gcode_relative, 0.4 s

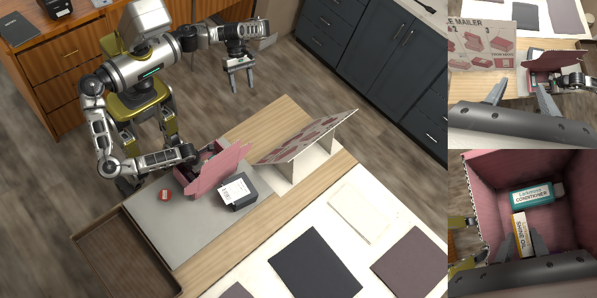R 413 15 36, 0 34 -94, 100 0 0, 34. L 385 222 395, 56 -15 -82, -26 -97 0, 60. Base. Camera 995 -516 1546, -33 38 -86, 64 76 9

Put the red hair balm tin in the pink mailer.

T1 G91 G1 X1.2 Y-0.3 Z27.2
